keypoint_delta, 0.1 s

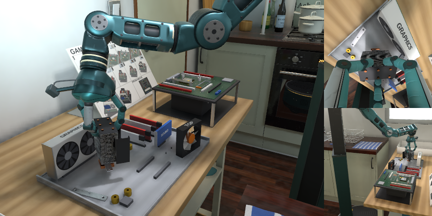R -160 339 635, -2 99 10, 14 -10 99, 41, tips 0 -21 147, 19 11 148, -37 22 153. Base. Camera 488, 0 41 91, 100 0 0

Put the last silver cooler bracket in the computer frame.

R503493498513499515478501485t500515492i473484481m545474475 B500500500
